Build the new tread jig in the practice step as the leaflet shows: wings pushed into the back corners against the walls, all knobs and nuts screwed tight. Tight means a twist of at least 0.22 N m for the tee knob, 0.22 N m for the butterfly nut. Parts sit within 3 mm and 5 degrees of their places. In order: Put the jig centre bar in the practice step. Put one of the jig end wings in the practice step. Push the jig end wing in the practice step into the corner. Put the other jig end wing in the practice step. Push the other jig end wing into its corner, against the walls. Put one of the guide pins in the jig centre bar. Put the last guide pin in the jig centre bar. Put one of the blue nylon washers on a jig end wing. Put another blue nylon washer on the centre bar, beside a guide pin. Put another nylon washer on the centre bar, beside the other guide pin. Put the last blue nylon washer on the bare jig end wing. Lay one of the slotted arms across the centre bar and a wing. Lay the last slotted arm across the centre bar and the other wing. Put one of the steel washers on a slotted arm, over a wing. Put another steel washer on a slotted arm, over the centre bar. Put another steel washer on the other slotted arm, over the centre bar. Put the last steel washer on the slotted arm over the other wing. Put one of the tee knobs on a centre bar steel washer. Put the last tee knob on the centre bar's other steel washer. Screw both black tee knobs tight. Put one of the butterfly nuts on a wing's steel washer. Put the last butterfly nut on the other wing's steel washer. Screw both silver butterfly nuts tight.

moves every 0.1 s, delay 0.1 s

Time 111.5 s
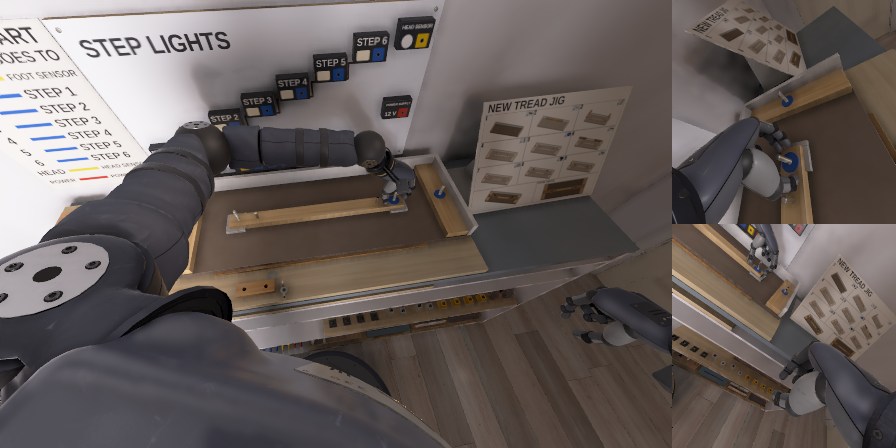C556 R604619279500600500488500599008t515530625i515563626m506543574r490540566l479539559e623550179 L537633365500600500413500451042t514482624i524425625m506425625r490459565l478460557e436574343 E526556

L500498500l500500502
L500491500
L500481500
L500472499r500501500
L500468499e499483504
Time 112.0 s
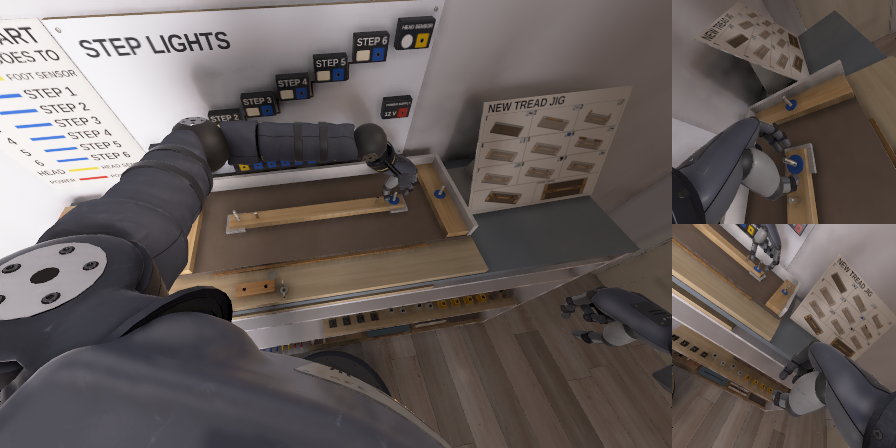C556 R604619279500600500488500599008t515530625i515563626m506543574r490540566l479539559e623550179 L537627365500600500413500451042t514482624i524425625m506425625r490459566l478460559e436572343 E526556

L500469500e499482504
L499474501
L499480500
L500485500
L500492500
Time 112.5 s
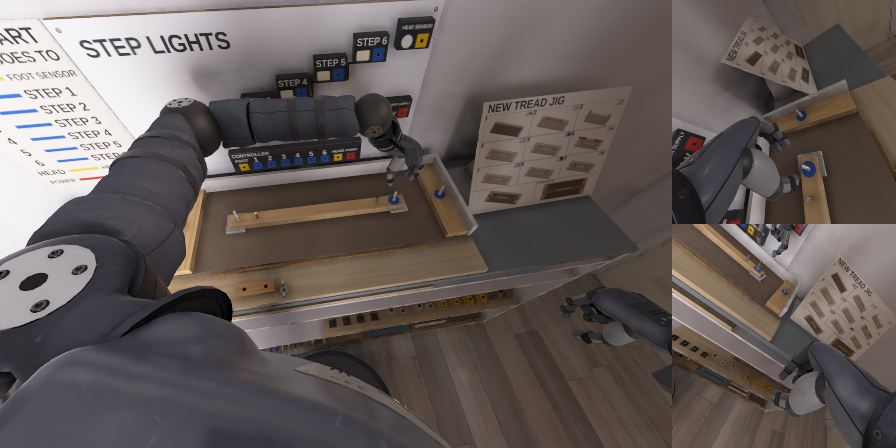C556 R604619279500600500488500599008t515530625i515563626m506543574r490540566l479539559e623550179 L537613365500600500413500451042t514482624i524425625m506425625r490460566l478460559e435565345 E526556

hold
hold
B500500501
B500500510
B500500527
R499500501 B500500544
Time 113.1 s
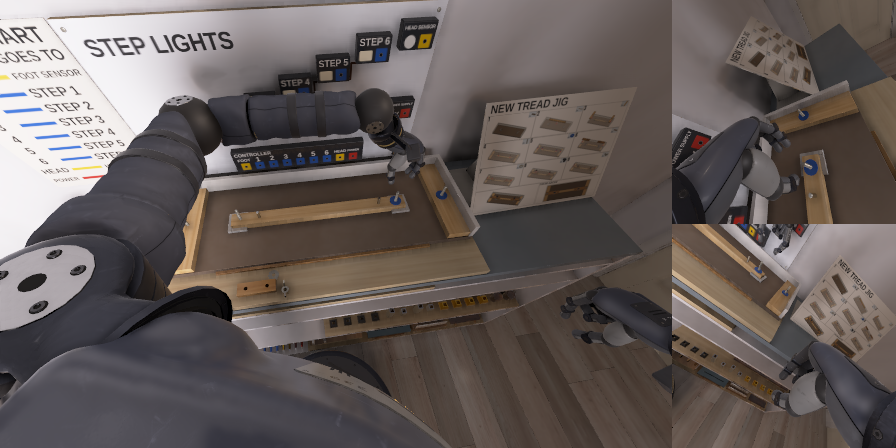C556 R604619279500600500488500599008t515530625i515563626m506543574r490540566l479539559e623550178 L537612365500600500413500451042t514482624i524425625m506425625r490460566l478460559e436564346 E526556

L497500501 B500500556
R498499502 B500500561
L498500501 B500500559
B500500548
L501500499 B500500532
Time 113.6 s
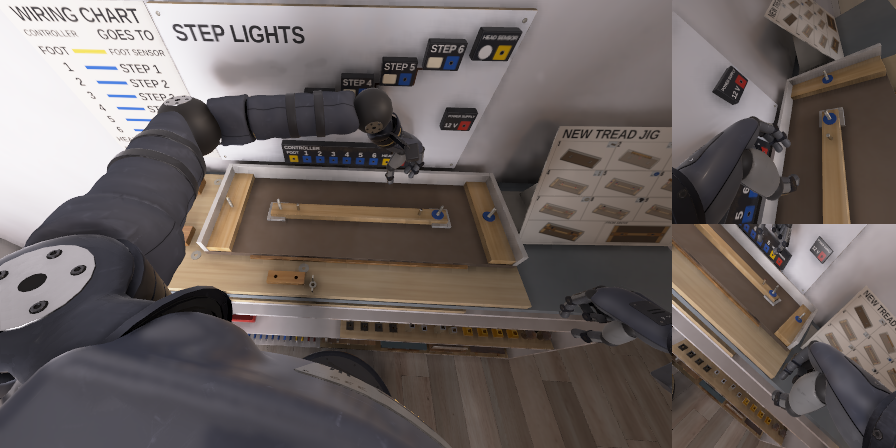C556 R604619279500600500488500599008t515530625i515563626m506543574r490540566l479539559e623550177 L536612365500600500413500451042t514482624i524425625m506425625r490460566l478460559e437564345 E526556

L502500498 B500500514
R502501498 L503500498
hold
R500500499
hold
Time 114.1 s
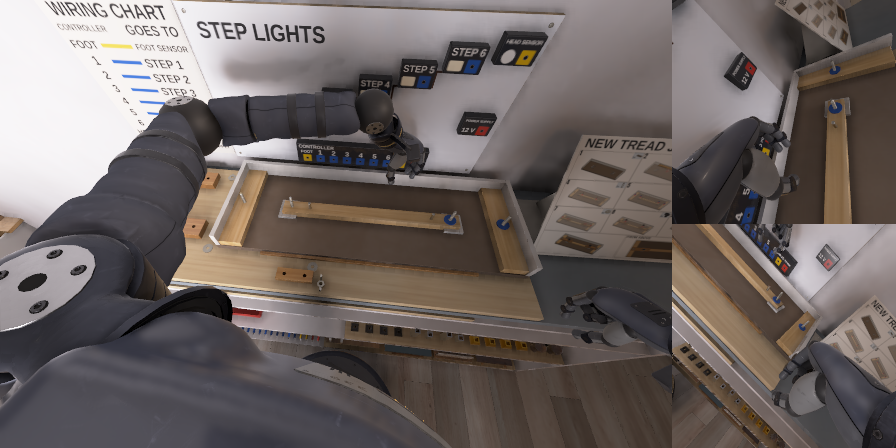C556 R605620279500600500488500599008t515530625i515563626m506543574r490540566l479539559e623550180 L537612365500600500413500451042t514482624i524425625m506425625r490460566l478460559e435564345 E526556

hold
hold
hold
L490500498
L477500496500501500500
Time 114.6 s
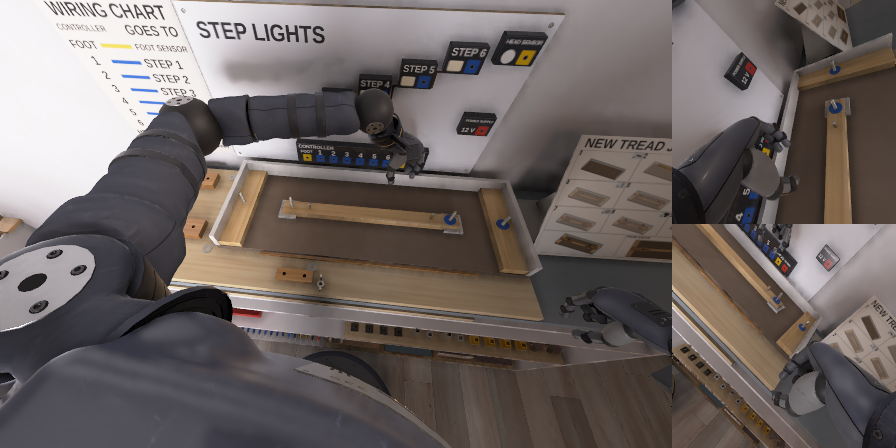C556 R604619279500600500488500599008t515530625i515563626m506543574r490540566l479539559e623550179 L536612365500600500413500451042t514482624i524425625m506424625r490460566l478460559e435564345 E526556

L464500494500502500500
L455499493500502500500
L449499492500502500500
L446500491500502500500
L446501491499502500500
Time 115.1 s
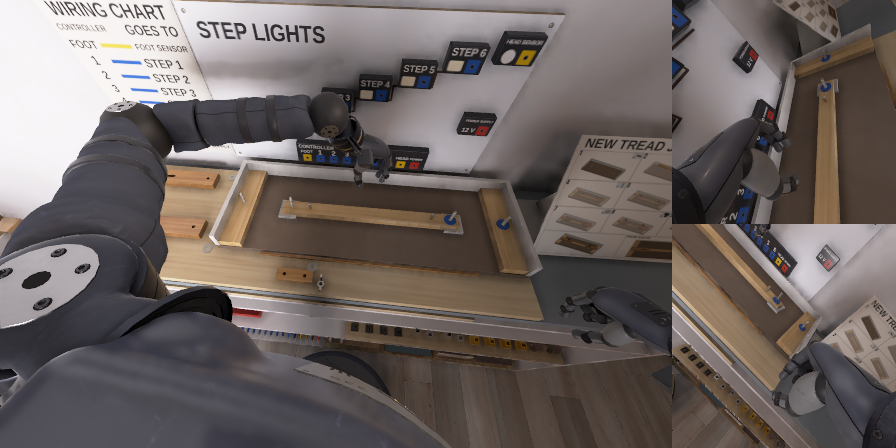C556 R604619279500600500488500599008t515530625i515563626m506543574r490540566l479539559e624550179 L514612361500600501411501454042t514482624i524425625m506425625r490460566l478460559e416563339 E526556

L445500491499503500500
L445500491
L445500491500502501500
L445500491499503501500
L446500491499503500500
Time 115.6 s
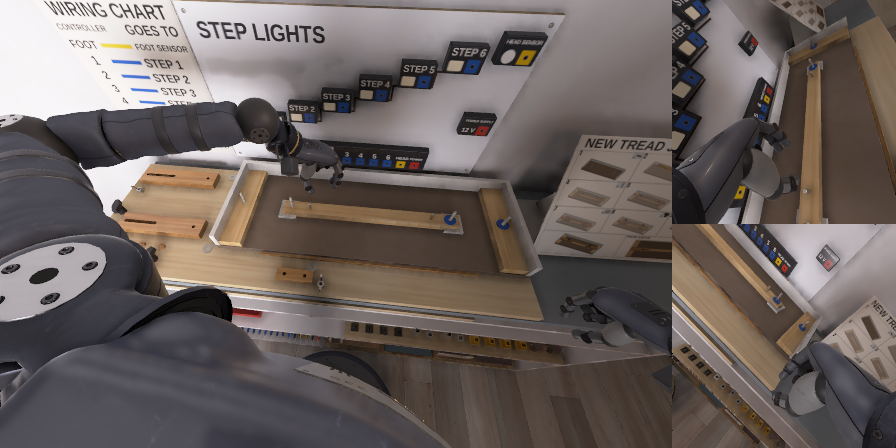C556 R604619279500600500488500599008t515530625i515563626m506543574r490540566l479539559e624550179 L485612356500600501409500458042t514482624i524425625m506424625r490460566l478460559e389558322 E526556

L446500491
L445500491500502500500
L445500491500503500500
L445501491e481485456
L445501492499502501500
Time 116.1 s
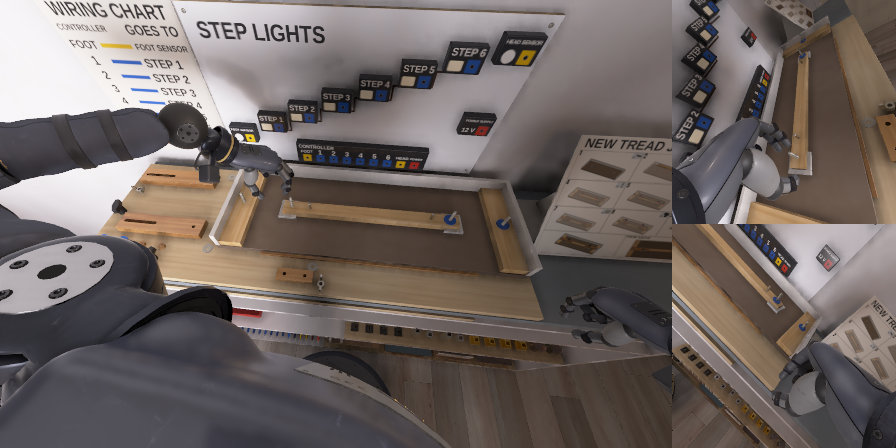C556 R604619279500600500488500599008t515530625i515563626m506543574r490540566l479539559e624550179 L455612351501600501408501462042t514482624i524425625m506424625r490460566l478460559e372548298 E526556

L446500492499503501500
L445500491499503501500
L445500491500503500500
L445500491
L445501491500502500500
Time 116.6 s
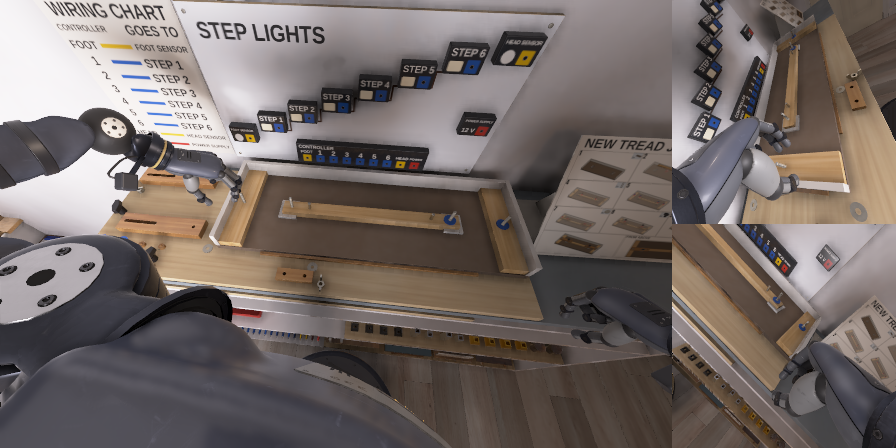C556 R604620279500600500488500599008t515530625i515563626m506543574r490540566l479539559e623550180 L425612346501600500406501466042t514482624i524425625m506424625r490460566l478460559e366542276 E526556

L445501492500503501500e498504475
L445502492500503501500
L445503492499503500500
L445504491
L446505491500502501500
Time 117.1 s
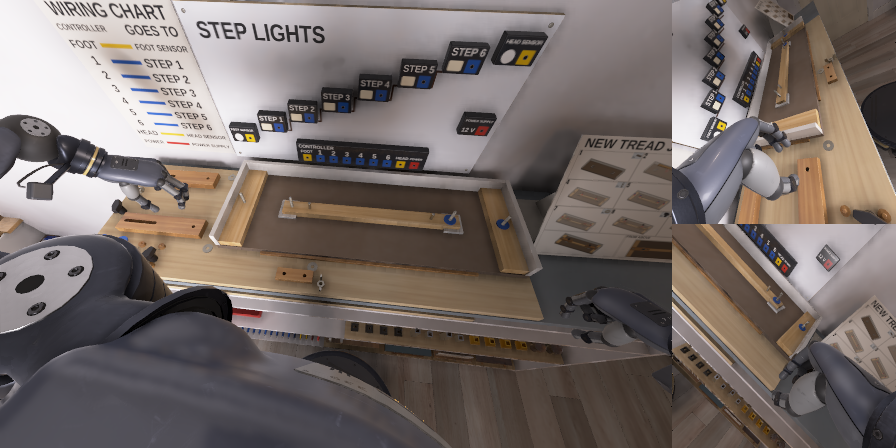C556 R604619279500600500488500599008t515530625i515563626m506543574r490540566l479539559e623550180 L395613342501600500405501470042t514482624i524425625m506425625r490460566l478460559e365543263 E526556

L446508491500503501500
L446511491
L448514492500502500500
L451520493500502501500
L456525494499502501500
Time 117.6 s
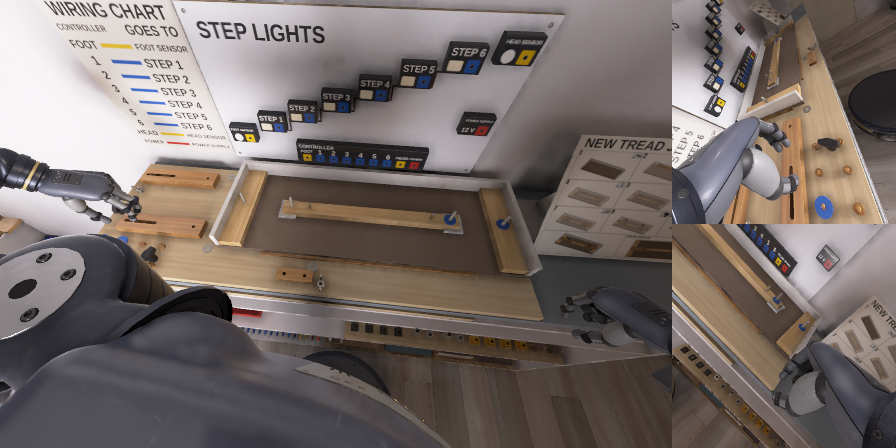C556 R604619279500600500488500599008t515530625i515563626m506543574r490540566l479539559e623550179 L367619337501600501403501474042t514482624i524425625m506425625r490460566l478460559e365546263 E526556

L468528495499502501500
L480527497
L490523498
L497517499
L500509500
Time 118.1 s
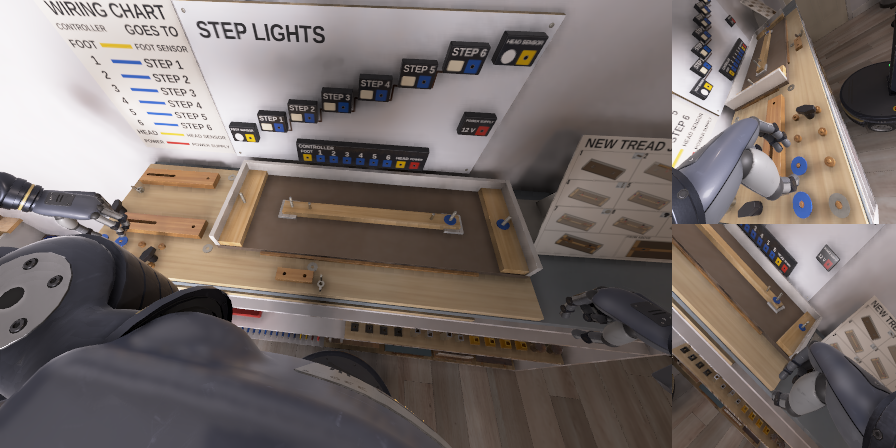C556 R604619279500600500488500599008t515530625i515563626m506543574r490540566l479539559e624550179 L354633334500600500403500476042t514482624i524425625m506425625r490460566l478460559e366552272 E526556

hold
hold
hold
L499504500
L499509500
L500513500
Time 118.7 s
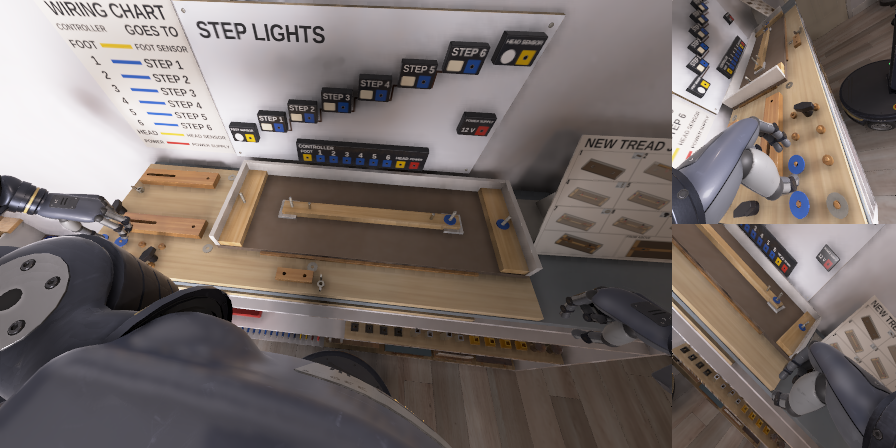C556 R604619279500600500488500599008t515530625i515563626m506543574r490540566l479539559e623550180 L354635335500600500403500476042t514482624i524425625m506425625r490460566l478460559e366553273 E526556

L499514500
L500511500
L500507500t501496500i500504500m500504500
L500504500t501495500i500505500m500505500
L500502500i500505500
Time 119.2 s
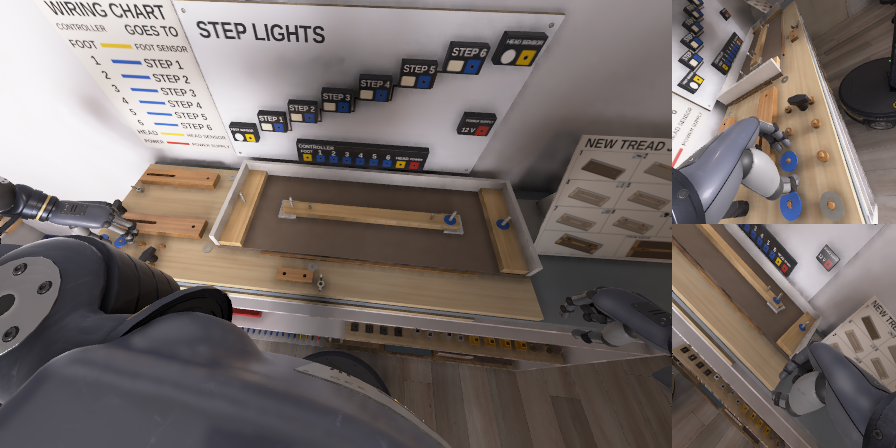C556 R604619279500600500488500599008t515530625i515563626m506543574r490540566l479539559e624550179 L354641335500600500403500476041t515481624i524426625m506425625r490460566l478460559e366555275 E526556

Lt500496500i500505500m500505500
Lt500496500i500505500m500505500
Lt500496500i500505500m500505500
Lt500496500i500505500m500505500
Lt500499500i499501500m501500500
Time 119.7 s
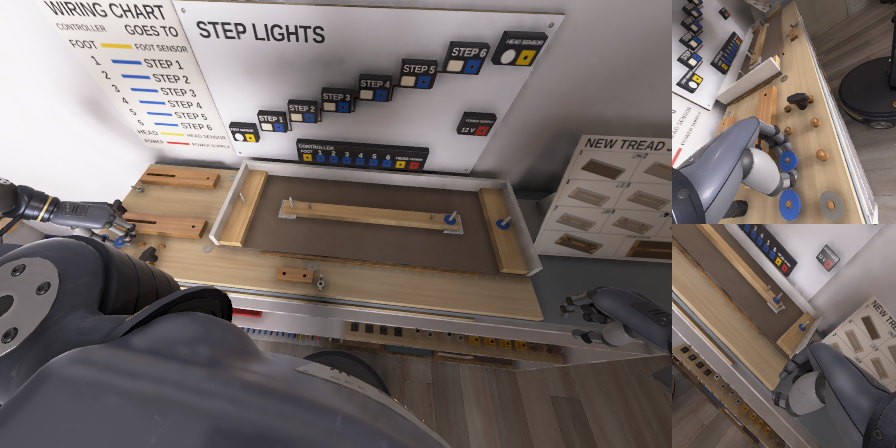C556 R604619279500600500488500599008t515530625i515563626m506543574r490540566l479539559e624550179 L354641335500600500403500476027t515475624i524433626m506433625r490460566l478460559e366556276 E526556

Lt500495499i499502499m500502499r500500499
L500499500t500490497i499504498m500503498r500500497l501500498
L500493500t501488497i499506498m500505498
L502485500m500505498r500500497l501499497
L508478501i499506499m500506498r500500497
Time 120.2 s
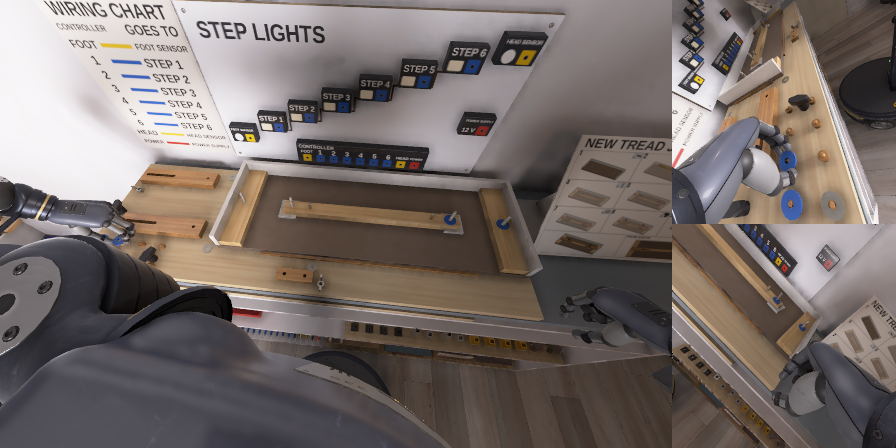C556 R604619279500600500488500599008t515530625i515563626m506543574r490540566l479539559e624550179 L354639335500600500403500476024t515473624i524434625m506433625r490460564l479460558e366555275 E526556

L516474503l501500498
L529474506r500500497l500500498
L541476509
L548480511r500499497l500500498
L550485511
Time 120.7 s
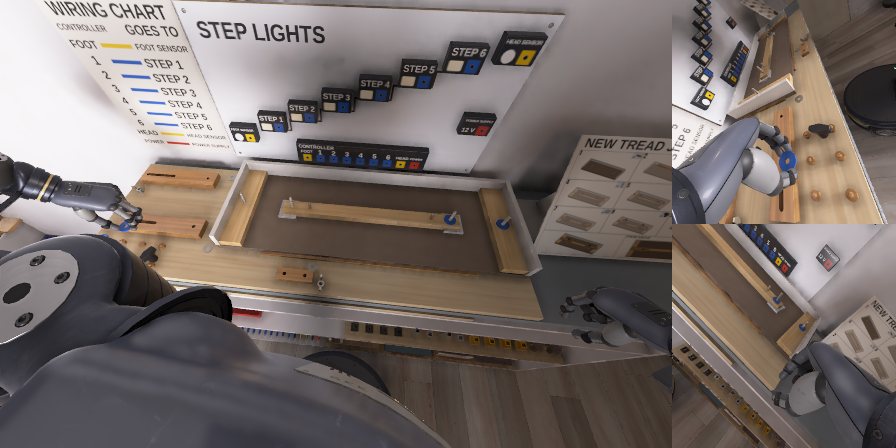C556 R604619279500600500488500599008t515530625i515563626m506543574r490540566l479539559e624550180 L368626338500600500403499476024t516473624i524435625m506434625r490460560l478460554e365550267 E526556

L551490511r500499498l500499498
L552493511
L552495511
L552496512t500489498r500499499l500499498
L553497512
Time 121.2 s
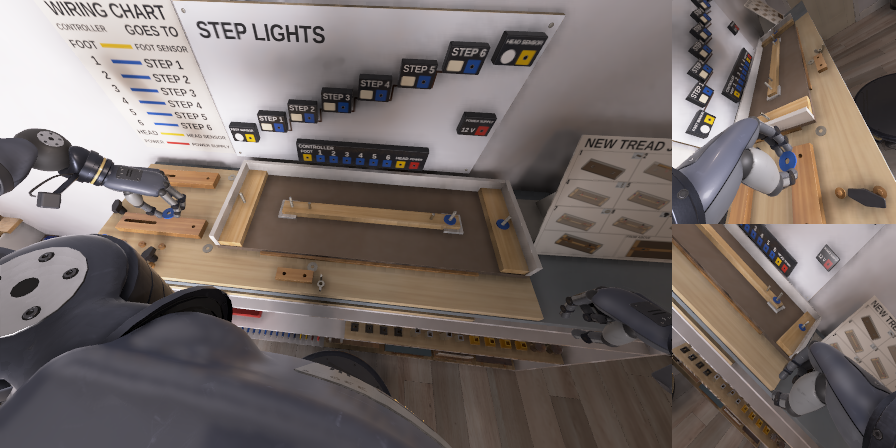C556 R604619279500600500488500599008t515530625i515563626m506543574r490540566l479539559e624550180 L396622344500600500403499476024t516473624i524435625m506434625r490459558l478459552e365546268 E526556

L553498511
L552499511t500489497r500499499
L552499512
L552499511
L552500511
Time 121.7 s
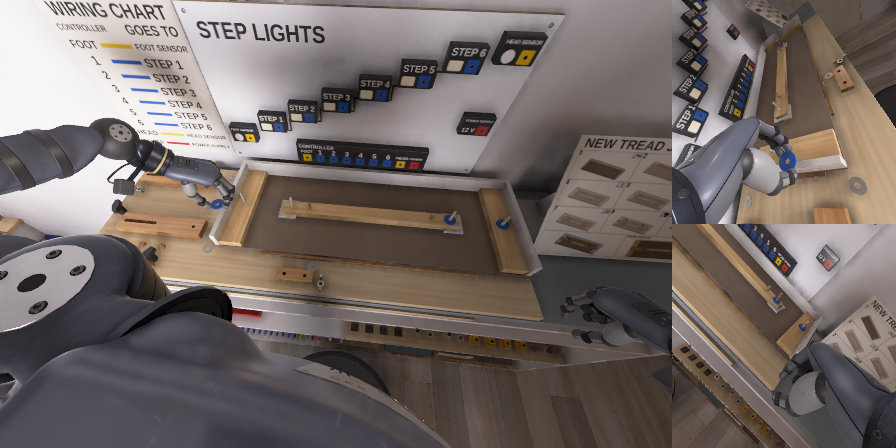C556 R604619279500600500488500599008t515530625i515563626m506543574r490540566l479539559e624550180 L424621351500600500403500476024t515473624i524435625m506434625r490458556l478458551e367546280 E526556

L552500511
L552500511
L551500511
L549500511
L541500509
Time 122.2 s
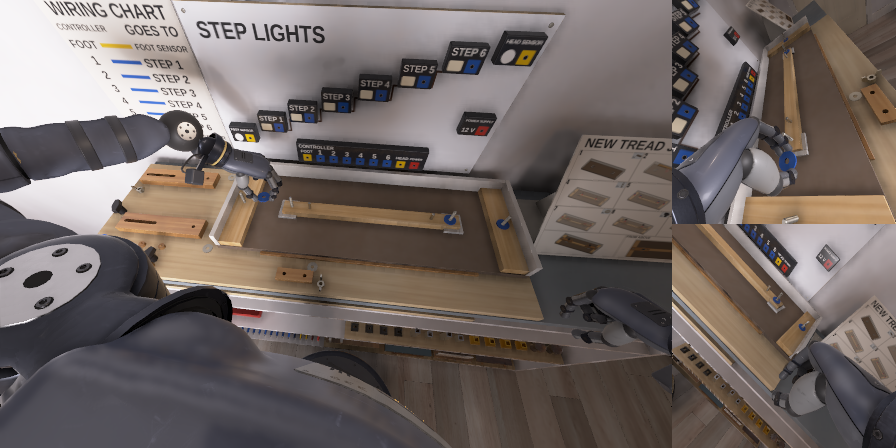C556 R604619279500600500488500599008t515530625i515563626m506543574r490540566l479539559e623550179 L452621357500600500403500476024t515473624i524435625m506434625r490458556l478458551e373550299 E526556

L532502507
L521505504
L512507502
hold
L501501500
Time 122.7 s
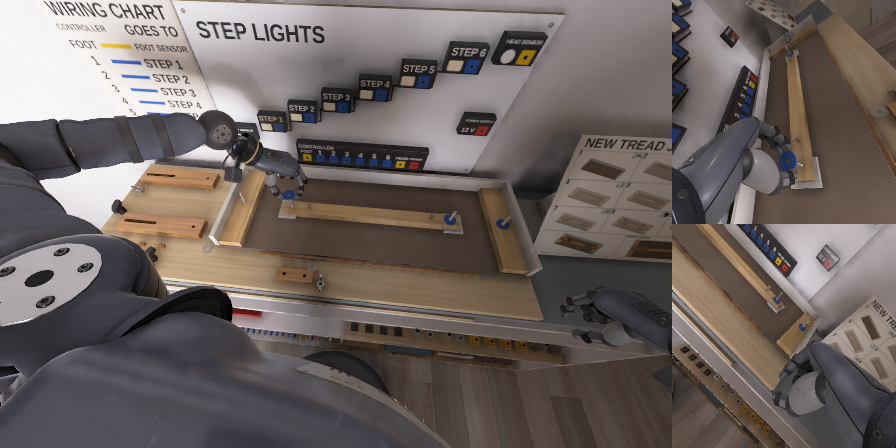C556 R604619279500600500488500599008t515530625i515563626m506543574r490540566l479539559e623550179 L465623359500600500403500476024t515473624i524435625m506434625r490458556l478458551e380554311 E526556

L500500500
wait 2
L500502500
L499503500
L499504500
L500504500
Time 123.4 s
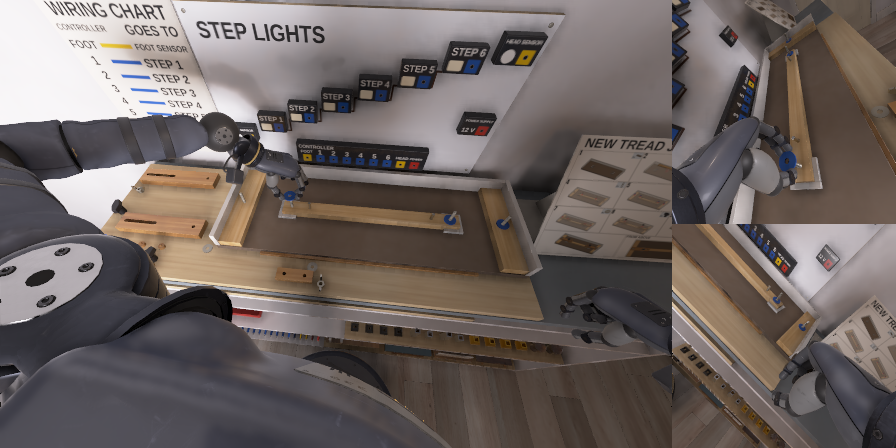C556 R604619279500600500488500599008t515530625i515563626m506543574r490540566l479539559e623550179 L465624359500600500403500476024t515473624i524435625m506434625r490458556l478458551e380554311 E526556

L500504500
L500503500
L500502500
hold
hold
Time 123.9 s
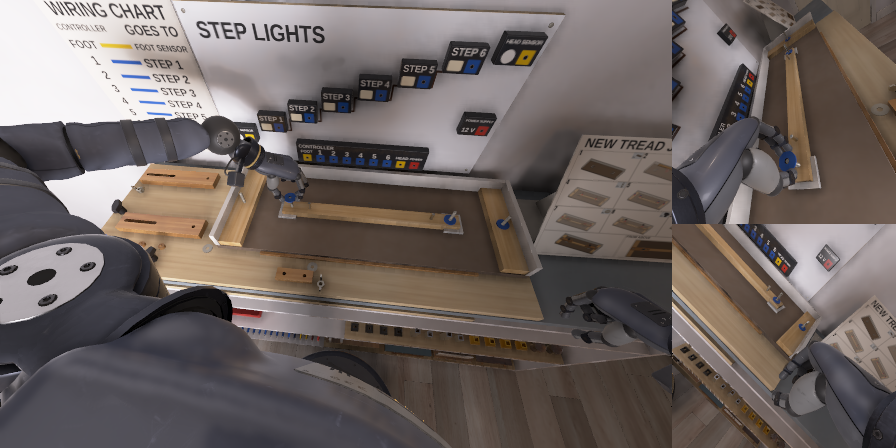C556 R604619279500600500488500599008t515530625i515563626m506543574r490540566l479539559e623550179 L465626359500600500403500476024t515473624i524435625m506434625r490458556l478458551e380554312 E526556

hold
L500506500
L500512500
L500515500
L500514500
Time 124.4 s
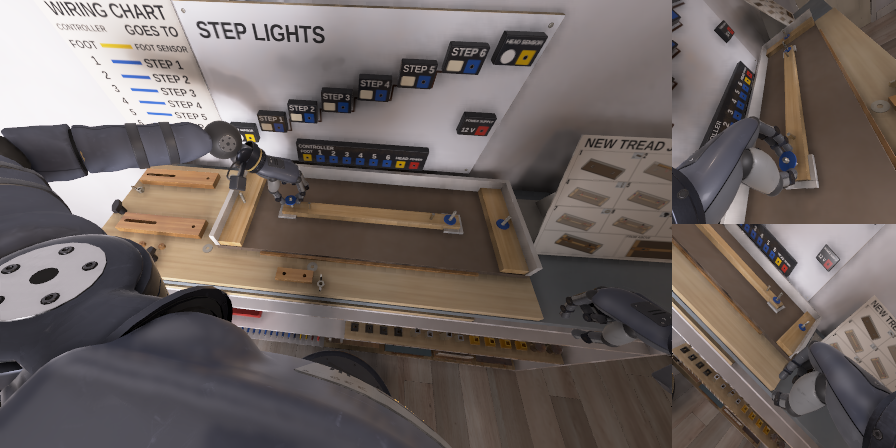C556 R604619279500600500488500599008t515530625i515563626m506543574r490540566l479539559e623550179 L465629360500600500403500476024t515473624i524435625m506434625r490458556l478458551e381555312 E526556

L500510499
L500505500t500492498i500504499m500504499r500499500
L500501500t500497500i500501500m500501500r500499500
Lt500501500i500499500m500499500r500501500
L499499500t500502500i500498500m500498500r500501500
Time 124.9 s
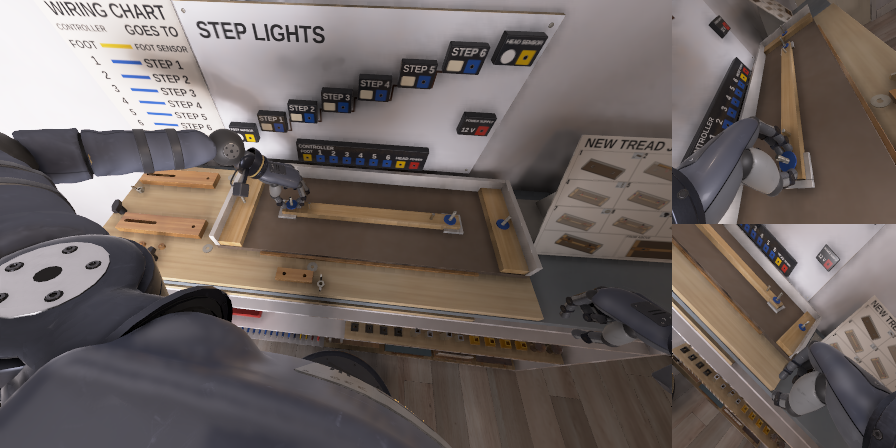C556 R604619279500600500488500599008t515530625i515563626m506543574r490540566l479539559e623550179 L465633359500600500403500476025t515474624i524435626m506433625r490457556l478458551e381556313 E526556

Lt500503500i500497500m500497500
Lt500504500i500496500m500496500
Lt500506500i500492500m500493500r500500503l501502504
Lr500501504l500501503
Lr500501507l501502506
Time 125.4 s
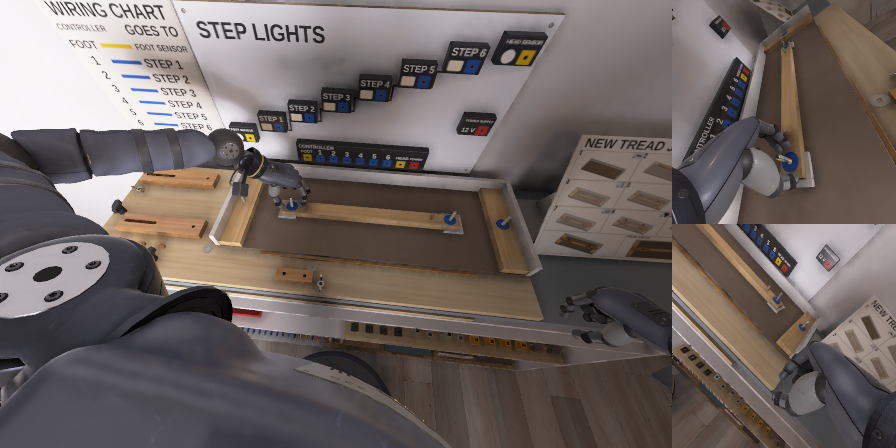C556 R604619279500600500488500599008t515530625i515563626m506543574r490540566l479539559e623550179 L465633359500600500403500476037t515480624i524428626m506427625r490458558l478459552e381556313 E526556

hold
Lr500501504l500500503
Lr500500502l500500502
Lr500500502l500500502
Ll501501502
hold
L500498500
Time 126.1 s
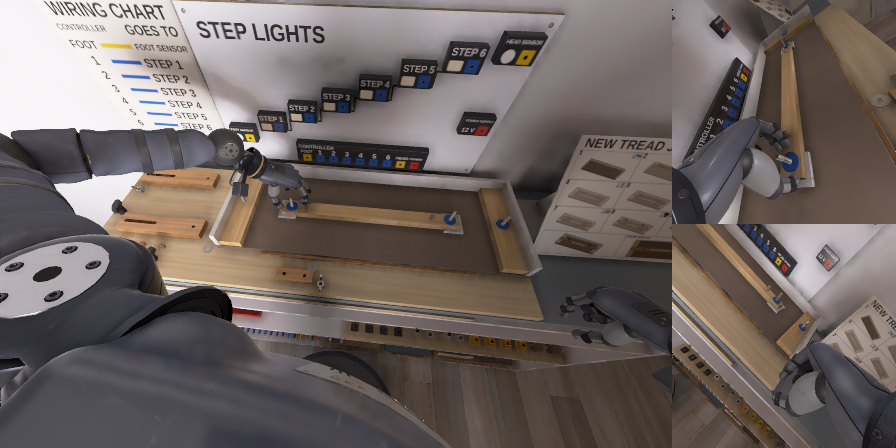C556 R604619279500600500488500599008t515530625i515563626m506543574r490540566l479539559e623550179 L465633359500600500403500476042t515482624i524425625m506425625r490459565l479461559e381556313 E526556

L500490500
L498480499
L488475497500496500500
L476476495500492500500
L462484493500488500500
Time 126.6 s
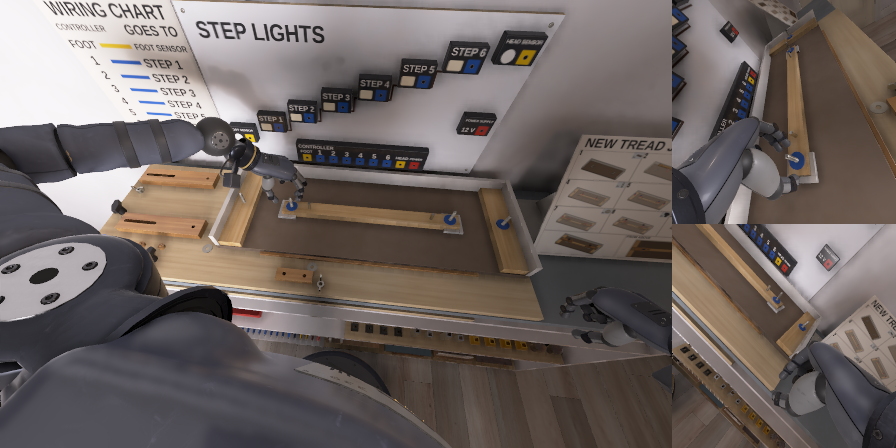C556 R604619279500600500488500599008t515530625i515563626m506543574r490540566l479539559e623550179 L462624359500600500404500472042t515482624i524425625m506425625r490459566l479461559e379554309 E526556

L452492491500485500500
L447497490500483500500e479488453
L447499490499483500500
L448499490500483500500
L447501490500483500500
